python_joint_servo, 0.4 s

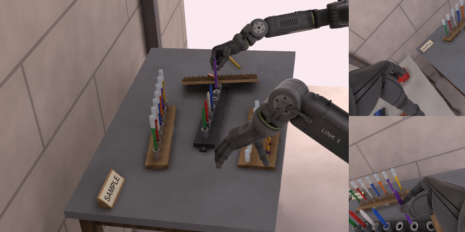R joints 19 63 -28 99 101 -27 29, 549 -263 946, 17 85 -50, 98 -19 0, 0, tips 13 31 104, 13 47 106, 5 37 57, -8 34 51, -18 34 46. L joints -66 73 94 125 88 -81 18, 363 437 1117, 0 0 -100, -100 0 0, 81, tips 13 10 103, 18 -89 104, 3 -90 105, -11 -90 102, -24 -88 86. Torso joints 725. Base. Camera 217 1435 1929, 23 -80 -56, -97 -22 -9
right.servo_j([0.323, 1.102, -0.489, 1.732, 1.763, -0.466, 0.513])
right.gripper.move(0.000)
right.move_thumb(0.013, 0.031, 0.104)
right.move_index(0.013, 0.047, 0.106)
right.move_middle(0.005, 0.037, 0.057)
right.move_ring(-0.008, 0.034, 0.051)
right.move_little(-0.018, 0.034, 0.046)
left.servo_j([-1.151, 1.272, 1.638, 2.185, 1.539, -1.411, 0.320])
left.gripper.move(0.081)
left.move_thumb(0.013, 0.010, 0.103)
left.move_index(0.018, -0.089, 0.104)
left.move_middle(0.003, -0.090, 0.105)
left.move_ring(-0.011, -0.090, 0.102)
left.move_little(-0.024, -0.088, 0.086)
torso.move(0.725)
base.move(0.000, 0.000, 0.000)

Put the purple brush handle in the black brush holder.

right.servo_j([0.325, 1.085, -0.499, 1.704, 1.754, -0.474, 0.492])
right.move_thumb(0.014, 0.037, 0.103)
right.move_index(0.014, 0.040, 0.104)
